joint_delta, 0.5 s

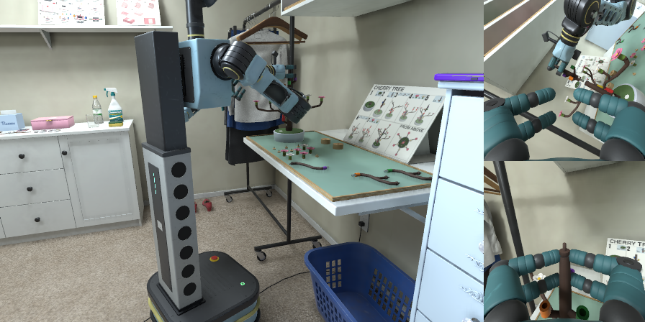R joints 50 14 -64 116 150 85 -27, 555 2 1157, 100 1 1, 1 -100 0, 5, tips 19 -10 107, 19 11 107, -19 12 108, -19 -11 108. L joints -10 19 24 121 116 -72 -39, 423 202 1096, 42 -89 18, -32 -33 -89, 20, tips 19 18 109, 19 -18 109, -19 -18 109, -19 19 109. Torso joints 709. Base. Camera -526 -1061 1168, 56 78 -29, 80 -59 -3

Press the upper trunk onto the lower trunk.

R498485499483493518501495t500510493i500482484m500480480r500519482 L500500500500500500500501i500499500m500500500r500500500 B500500500
